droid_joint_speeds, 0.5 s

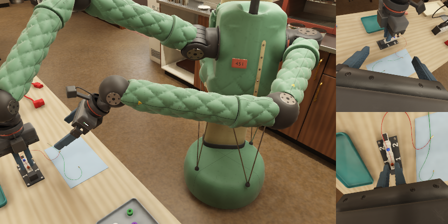R joints -29 123 2 83 128 -64 129, 725 -769 50, 4 4 -100, -70 71 0, 14. L joints 86 -22 -75 64 76 -51 3, 682 -642 150, 12 -77 -62, -99 -16 0, 110. Torso joints 458. Camera 1252 -299 644, -81 -5 -58, -7 100 0

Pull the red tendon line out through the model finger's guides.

[-0.06, 0.00, 0.04, -0.01, 0.01, 0.02, 0.00, 0.87, 0.00, 0.00, 0.00, 0.00, 0.00, 0.00, 0.00, 0.00, 0.000]
